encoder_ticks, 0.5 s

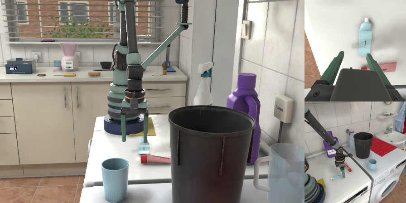R joints 38 8 145 28 -163, 198 -156 55, -2 1 -100, 82 57 -1, 62. Camera 870 -901 475, -60 75 -28, 78 63 1
2483,2142,3700,2365,191,62

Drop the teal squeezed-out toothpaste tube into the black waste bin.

2415,2162,3702,2373,214,62
